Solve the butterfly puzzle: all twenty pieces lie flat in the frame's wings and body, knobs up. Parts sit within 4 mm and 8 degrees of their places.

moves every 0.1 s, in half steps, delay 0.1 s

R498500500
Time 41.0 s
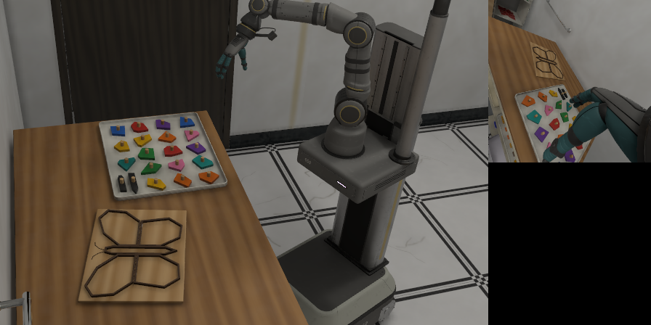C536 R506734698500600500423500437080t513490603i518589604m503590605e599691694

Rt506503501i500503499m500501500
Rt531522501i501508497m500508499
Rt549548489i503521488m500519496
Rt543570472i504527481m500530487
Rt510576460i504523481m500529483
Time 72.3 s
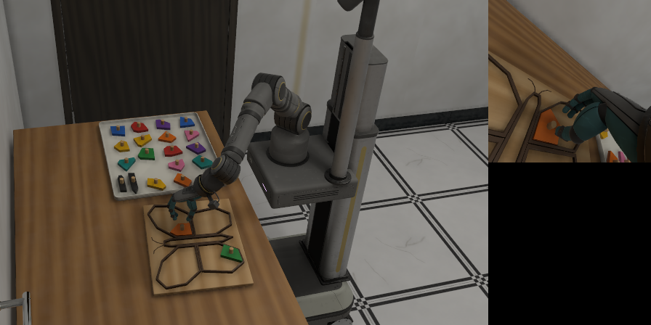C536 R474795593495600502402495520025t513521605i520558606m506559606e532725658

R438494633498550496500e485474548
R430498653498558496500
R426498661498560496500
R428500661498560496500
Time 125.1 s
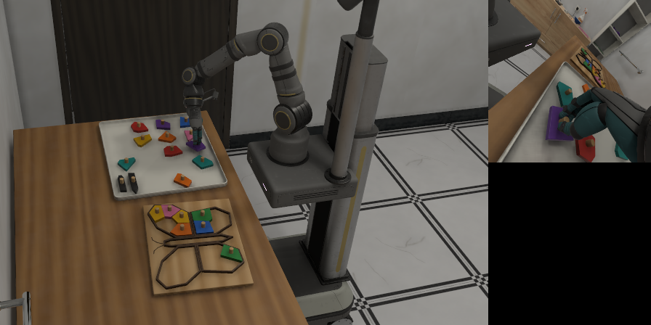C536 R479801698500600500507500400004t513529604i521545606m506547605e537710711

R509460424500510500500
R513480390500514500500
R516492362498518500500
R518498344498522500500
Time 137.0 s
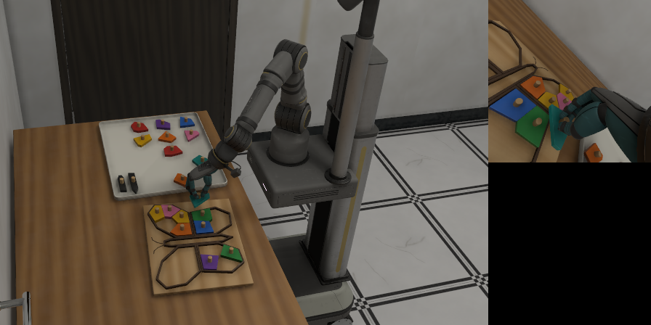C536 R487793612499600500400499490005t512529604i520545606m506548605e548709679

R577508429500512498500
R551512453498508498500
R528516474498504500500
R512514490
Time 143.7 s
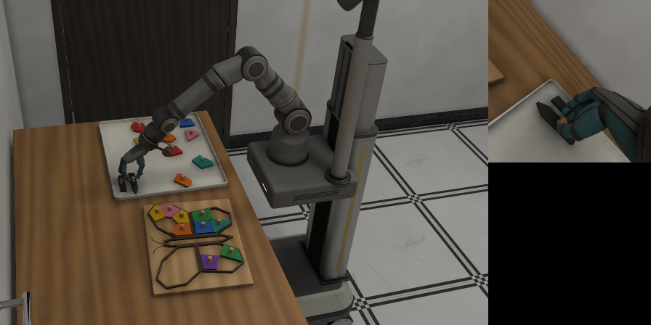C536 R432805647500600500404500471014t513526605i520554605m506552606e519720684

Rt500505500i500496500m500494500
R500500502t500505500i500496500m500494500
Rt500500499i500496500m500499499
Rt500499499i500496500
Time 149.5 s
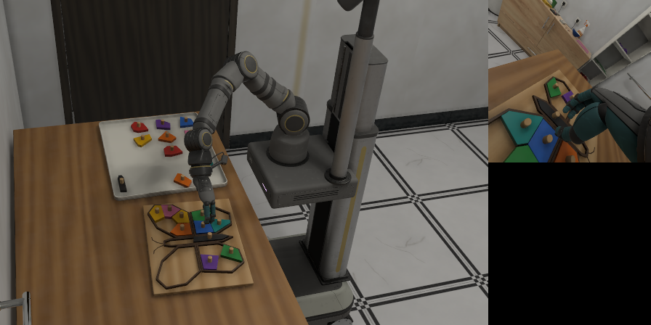C536 R490793596500600495523495403025t513520604i520558605m505558605e512724693

R444500663504490500500
R442500667504488498500
R442500667504488498500
R442500663504488498500
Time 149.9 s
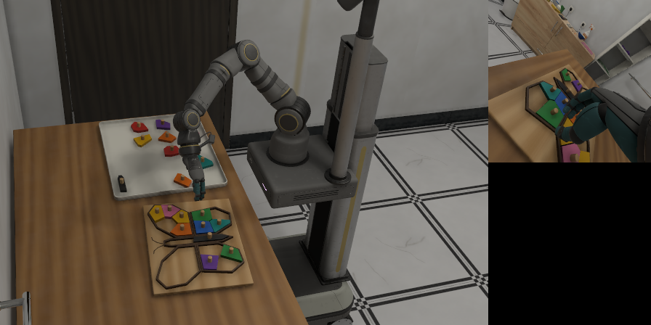C536 R482793618499600497528497404025t513520604i520558605m505558605e514723706

R448502655504490500500
R456506631504490500500
R465510602504492500500
R477524566
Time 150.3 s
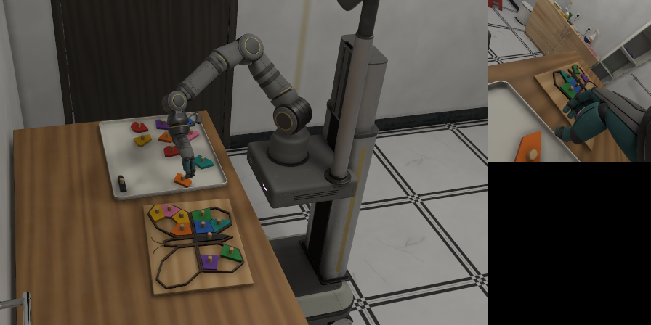C536 R473793646500600498534498406025t513520604i520558605m505558605e517725721

R487538538
R494542516
R498536504
hold
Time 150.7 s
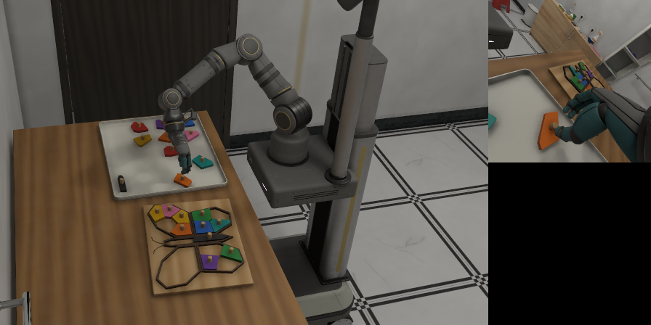C536 R471798653500600499536499407025t513520604i520558605m505558605e516727723

hold
R500502500
hold
hold
R498514500t500506500i500496500m500495500
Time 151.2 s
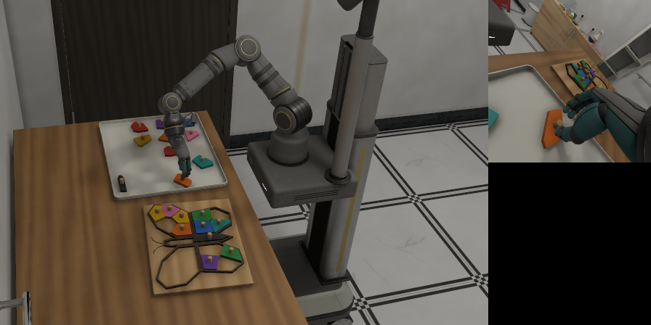C536 R471801653500600499536500407025t513520604i520558605m505558605e515728723

R498526500502498500500
R498530500i500496500m500495500
R498522500t500504500i500496500m500494500
R498512500500500500500t500504500i500496500m500495500
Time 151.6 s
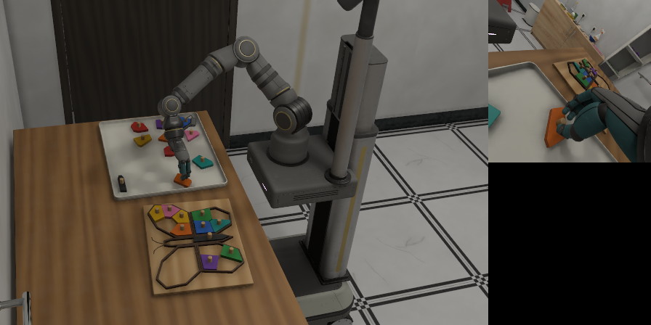C536 R470804653500600500537500407016t513526604i520555605m505554605e514729723

Rt500504500i500496500m500494500
Rt500504500i500496500m500494500
Rt500504500i500496500m500494499
Rt500501500i499500500m500499499
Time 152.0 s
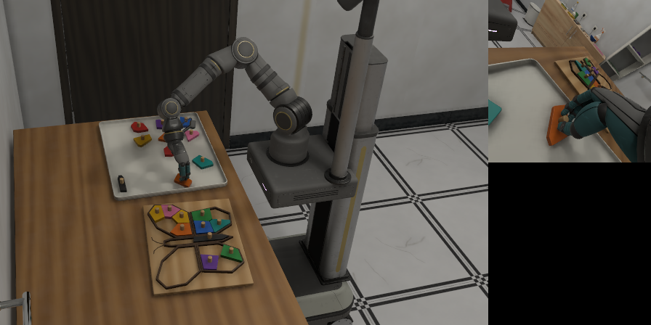C536 R470806653500600500537500407007t513529605i520550605m505547606e513730723

Rt500505498i499499499m500499498
R500494502t500508497i499497499m500498499
R500484500m500498499
R500466500i500495499m500497499
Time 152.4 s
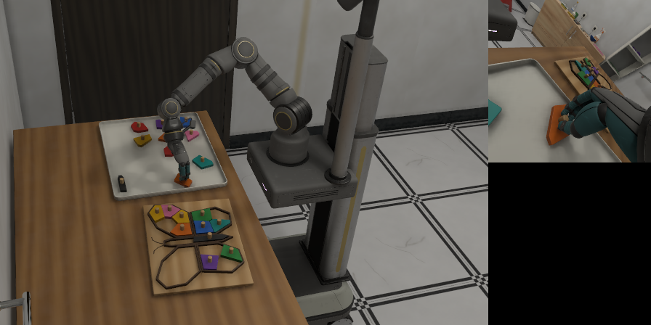C536 R470805653500600500537500407005t513531604i520551605m505546605e514730723

R500444498500502500500t500504499
R498436492500508500500t500503499i499496498m500498499
R496440482500516500500i499496499m500499500
R494456466500530500500t501504499i499497499
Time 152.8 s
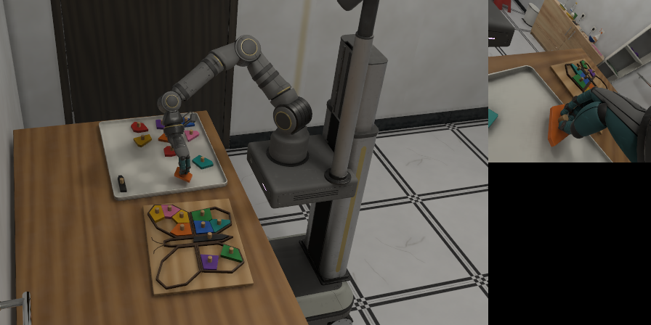C536 R470797652500600500534500406004t513531604i520550605m505545605e517726722

R491476450500546500500
R489490434500562500500
R487496420500572500500
R485498414498578500500t501505499i499496499
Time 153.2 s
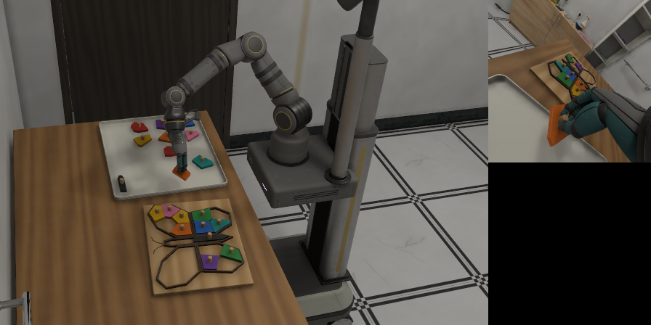C536 R469793645500600501514501401004t513531604i520550605m505545605e520722718

R485500410500580500500t501506498i499495498m500499499
R483502410500582500500t501507498m500498499
R485502410500584502500
R485498410498582502500
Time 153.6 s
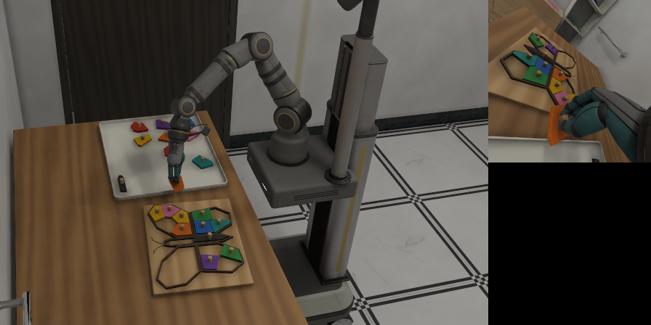C536 R467793631501600501469502405004t513531604i520550605m505545605e524715705

R485496412498582502500
R483494412498580502500
R483496410500580502500
R483496410500582504500
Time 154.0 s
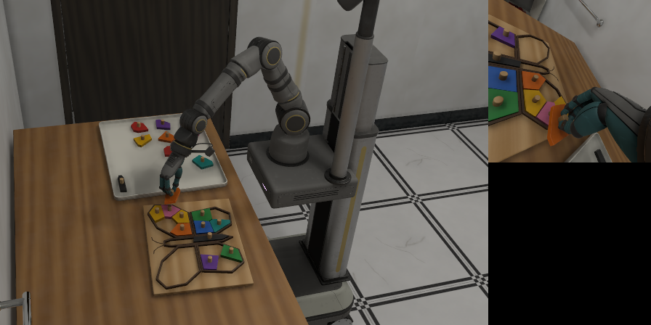C536 R464793616502600500430502429003t513531604i521550605m505545605e530712687

R483496410502584504500
R483496410502584506500
R483496412502580504500
R485500420500574504500
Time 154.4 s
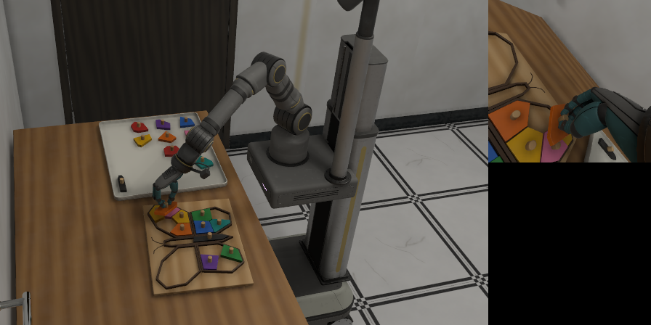C536 R461793600502600500404502474003t513531604i521550605m505545605e531720665

R487502432500564504500
R491504448500550504500
R496506466500532502500
R498506482500518500500
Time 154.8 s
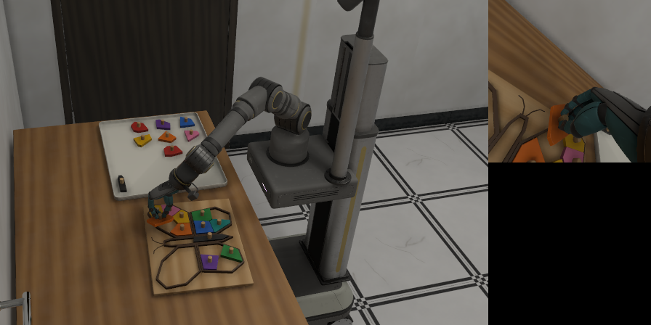C536 R459793588500600500400500509003t513531604i521550605m505545605e529733652

Ri498494498m500499500
Rt501504499i499495499m500500501
hold
hold
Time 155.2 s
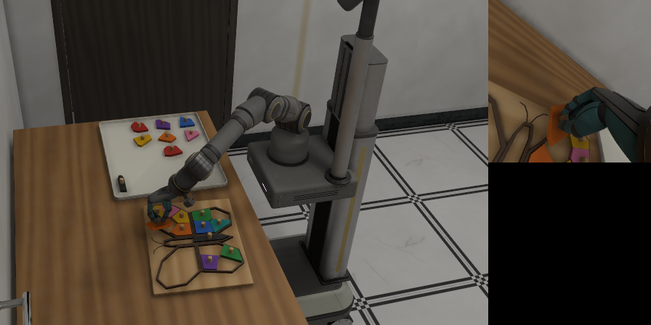C536 R459794587501600500401501514004t513531604i520550605m505545606e529735650

hold
hold
hold
R498498502
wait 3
B500503500
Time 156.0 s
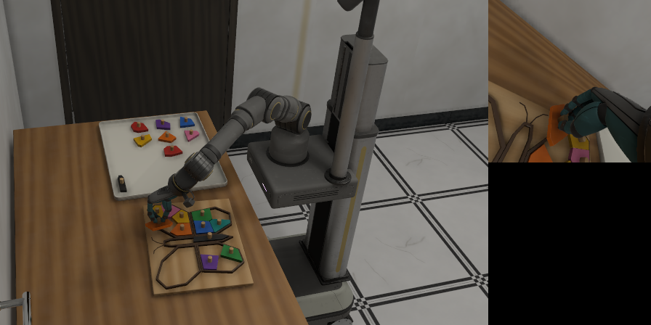C536 R459794587501600500401501514004t513531604i521550606m505545606e529735650

B500513500
B500528500
B499543501
B499554502
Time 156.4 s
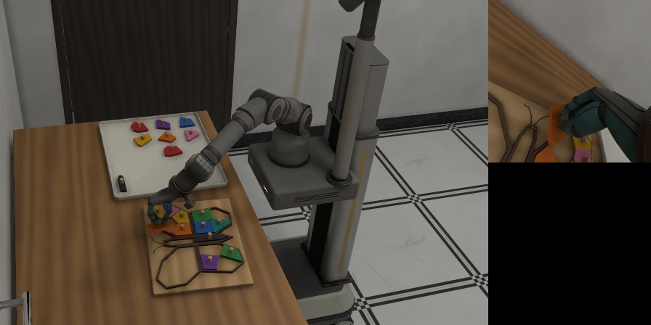C536 R461794580501600500401501514004t513531604i521550606m505545606e532735641

B499561502
B499563501
B499561501
B499553501
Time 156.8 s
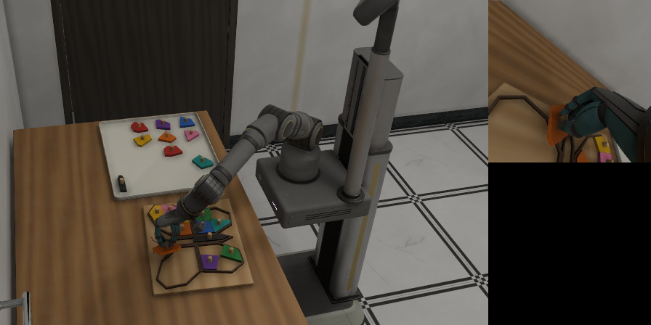C536 R469794557501600500401501514004t513531604i521550606m505545606e539735618

R498498504 B500541501
B500526501
hold
hold
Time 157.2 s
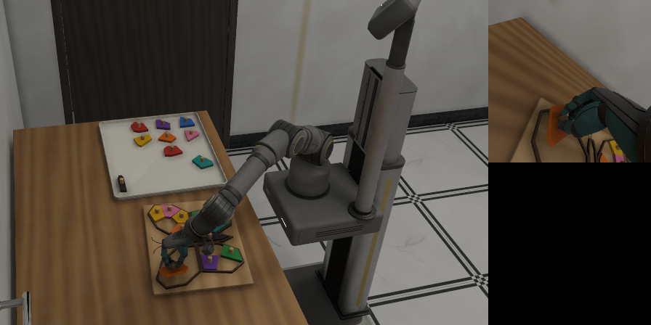C536 R473794542500600500401500513004t513531604i521550606m505545606e543735606

hold
hold
hold
hold
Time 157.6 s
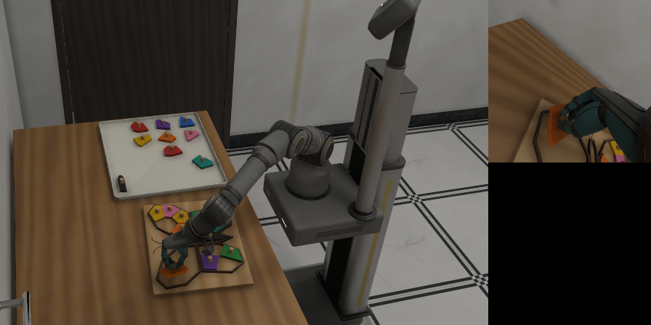C536 R473794542501600500401501513004t513531604i521550606m505545606e543735607

hold
R500508506504506508500
R502518510508512516500
R504528510508512516500
R502530506
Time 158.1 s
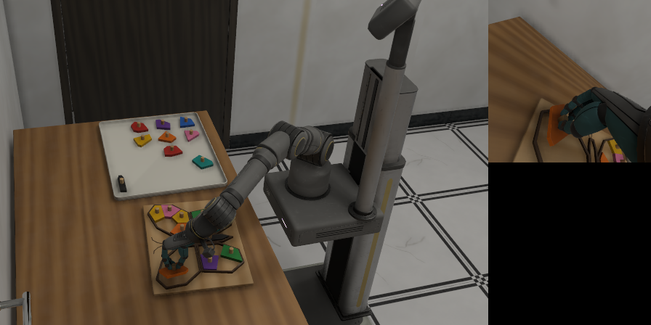C536 R473796543496600503402495517004t513531604i521550606m505545606e545736605

R500532504
R498532502
R500528502
R500522500
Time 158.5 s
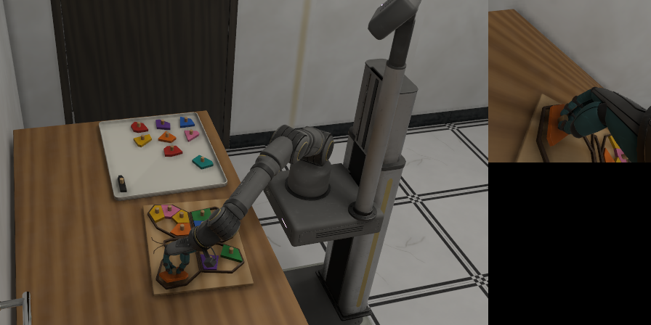C536 R474800544493600504402492519004t513531604i521550606m505545606e545737604

R500514500
R500510496
hold
hold
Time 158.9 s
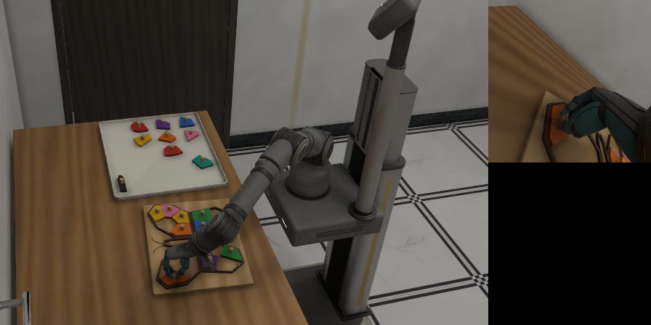C536 R474803543493600504402492519004t513531604i521550606m505545606e545739603

hold
hold
Rt501502499i499498499
R500498502t500499500i500499500
R500496502i500501500m500501500
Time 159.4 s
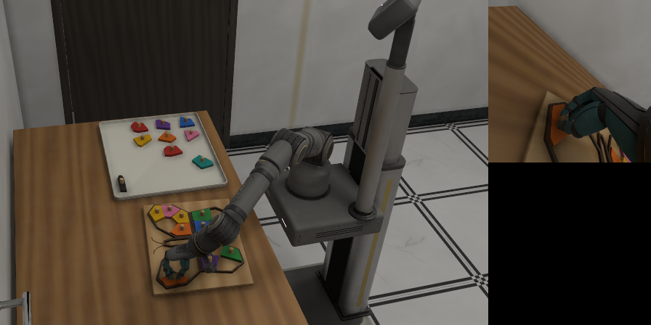C536 R474804543493600504402492519004t513530604i521550606m505545606e545739603

Rt500498500i500502500m500502500
Rt500498500i500502500m500503500
R498496502t500497500i500503500m500504500
R498486502t500492500i500507500m500512500
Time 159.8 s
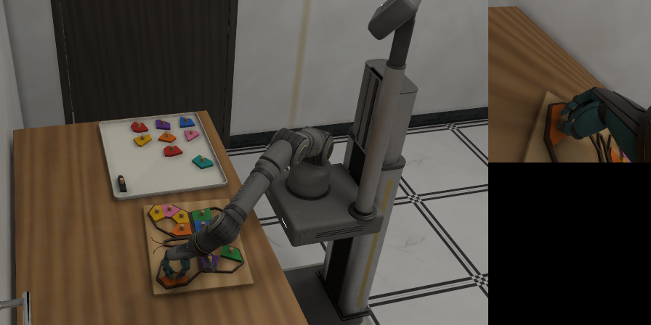C536 R474803543493600504402492519009t513528604i521552606m505547606e545739603

R498474502t500492500m500511500
R498454506i499504500
R494442514
R482446536498496500500
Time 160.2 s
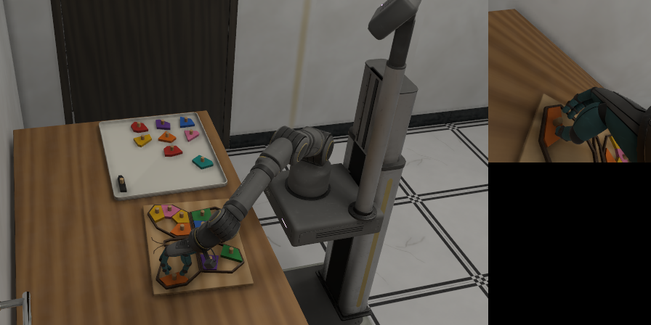C536 R474799543493600504402492519025t513521604i520559606m505558606e545738604

R469464562498492500500
R451482595498486498500
R440492621500484498500
R432496641500482496500
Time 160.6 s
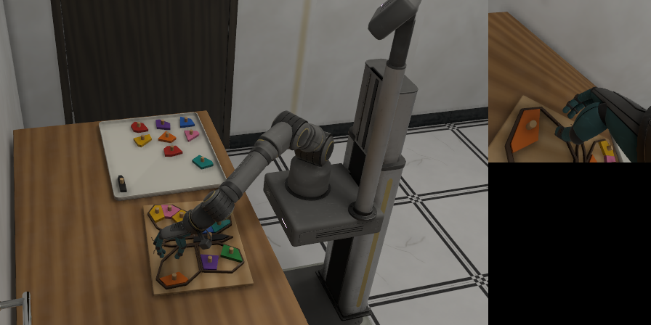C536 R468793554493600503401493514026t513520604i520559606m505559606e545730610

R426498653500480496500
R424500657498480496500
R422500659498478496500
R424500657498478496500
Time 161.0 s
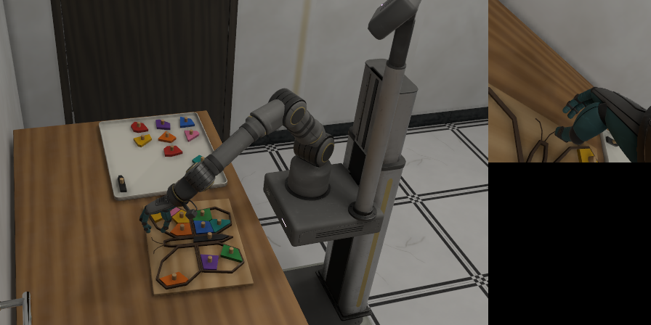C536 R455793581495600501400495501026t513520604i520559606m505559606e542719626

R424498657500478498500
R422498657500480498500
R422498657500480498500
R422498657498480496500
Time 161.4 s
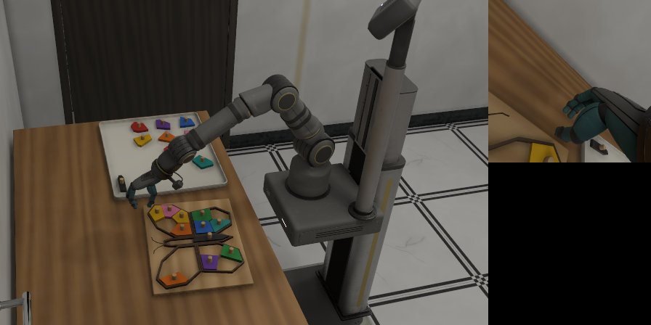C536 R444793604496600501401496490026t513520604i520559606m505559606e538717636

R422498657498478496500
R426500653500480496500
R432500643500480498500
R444504619500484498500
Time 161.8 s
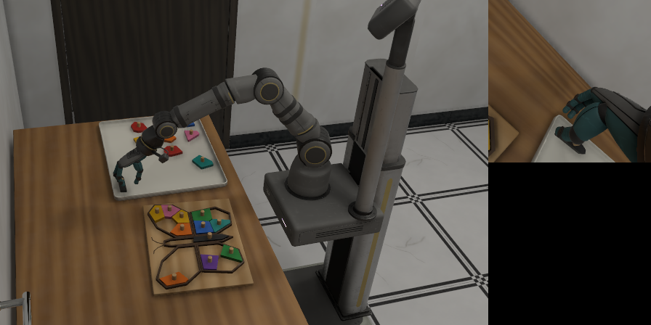C536 R431793629499600500402499479026t513520604i520559606m505559606e530720652

R455510593500486500500
R471524558
R484538532500496500500
R494540512
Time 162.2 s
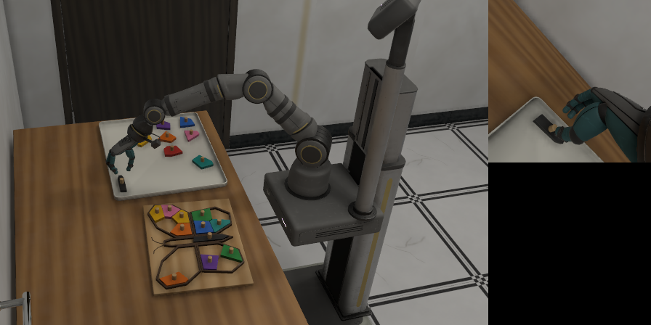C536 R424795644499600500404499472026t513520604i520559606m505559606e524727663

R498532504
R500520502
hold
hold
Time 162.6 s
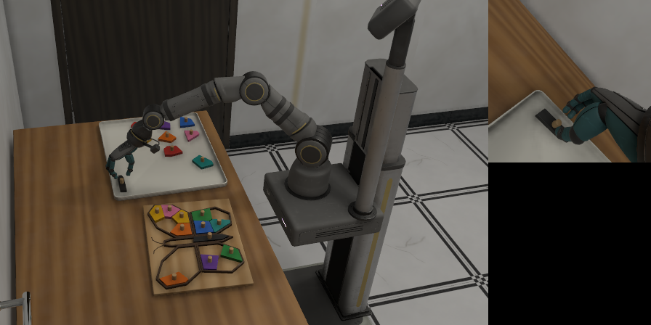C536 R424801645500600500404500472026t513520604i520559606m505559606e522729664

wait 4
R502500498
hold
hold
hold
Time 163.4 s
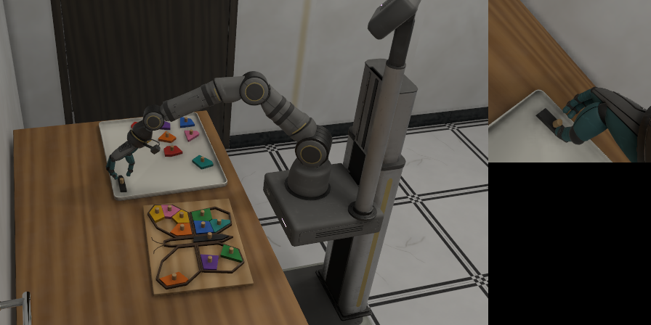C536 R424801644500600500404500472026t513520604i520559606m505559606e522729664

hold
R498514500t500505500i500493499m500494499
R496528500500498500500
R496532500t500505500i500494500m500494500
R498524502t500504500i500496500m500495500
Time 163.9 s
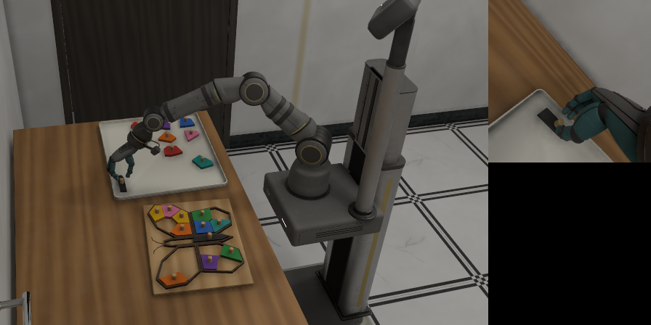C536 R424803644500600500404500471017t513524604i520553605m505554605e521730664

Rt500504500i500496500m500495500
Rt500504500i500495500m500495500
R500500500t500504500i500495500m500495500
Ri500495500m500495500
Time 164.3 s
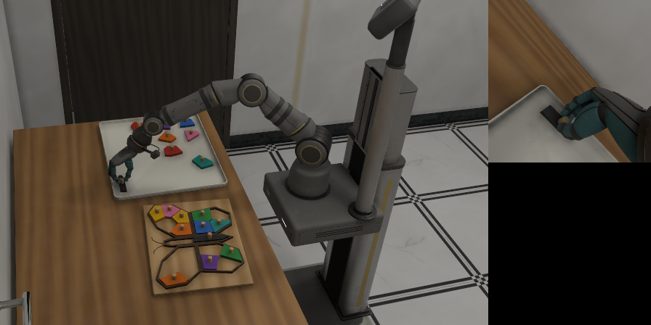C536 R423806645500600500404500471008t513528604i520549605m505549605e520731664

Ri500499499m500499499
Rt500507498i499498499m500498498
R500494500t501508497
R500482500t501509498i499496499m500496499
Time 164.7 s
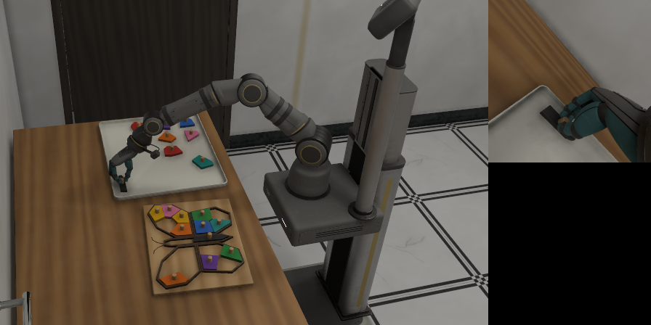C536 R423806644500600500404500471006t513529605i520547605m505547605e520731664

R500462498t501507498
R504440496500498500500i499494498m500495498
R512432484500490500500t500507498i499495498
R528442466500476500500
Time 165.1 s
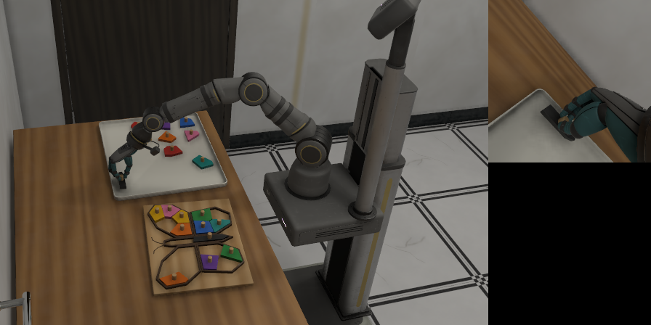C536 R424799644500600500404500470005t513529605i520547606m506547606e523728664

R549462437500458500500e524478520
R571480409500440498500
R587492389500428498500
R596496373500418498500
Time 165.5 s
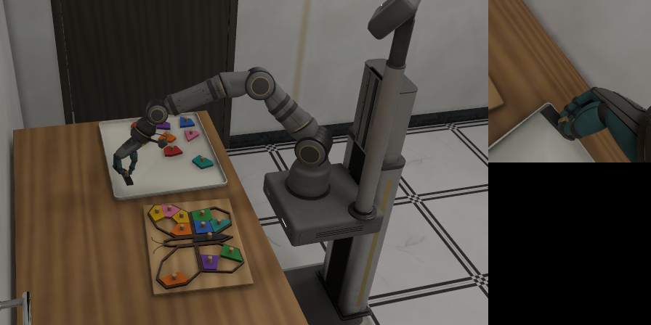C536 R430793636500600500412500453005t513529605i520547605m506547605e526725666

R602498367498412500500
R606498363498410500500
R606500363498410500500
R606500363500410498500
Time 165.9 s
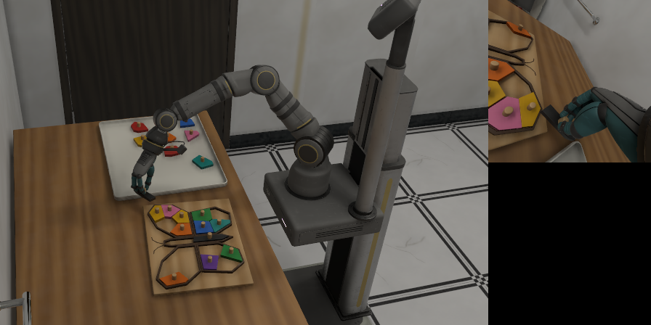C536 R449793612499600500449500414005t513529605i520547605m506547605e527724668

R604500367500412498500
R598500373500416498500
R587502389498426498500
R569506411498440498500
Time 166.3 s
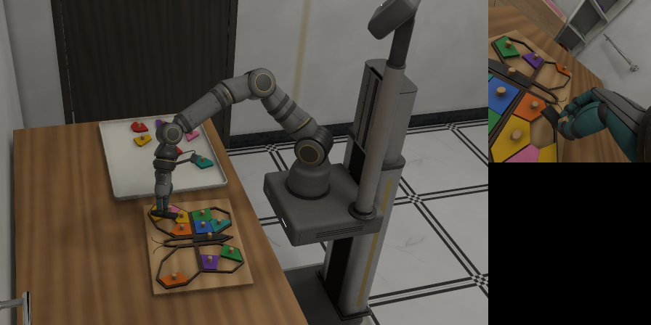C536 R464793592500600501490501401005t513529605i520547605m506547605e524727665

R549512439498460498500
R528516466500476500500
R514514484500490500500
hold
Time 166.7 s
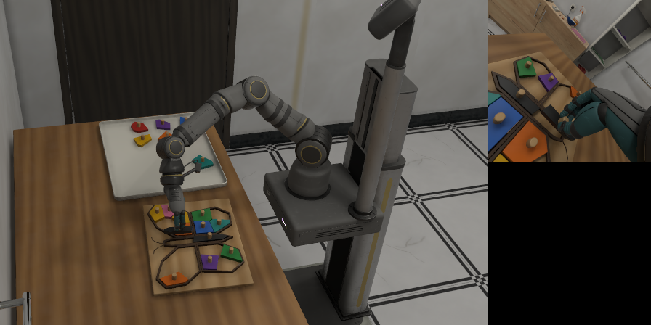C536 R473795580500600500519500402005t513529605i520547605m506547605e519731659

hold
hold
R500514502496498500500
R500526502492494502500
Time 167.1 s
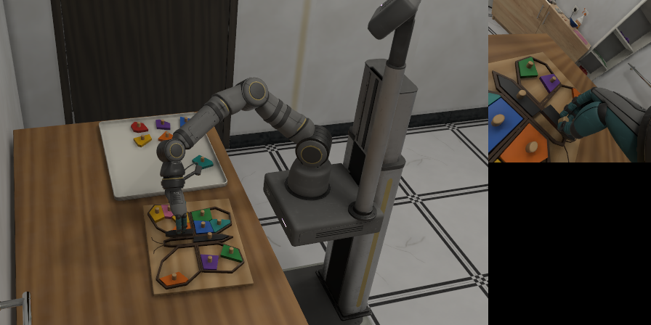C536 R474795579500600500520500402005t513529605i520547605m506547605e519731659

R500536502
R500534500
R500528500
R500522500
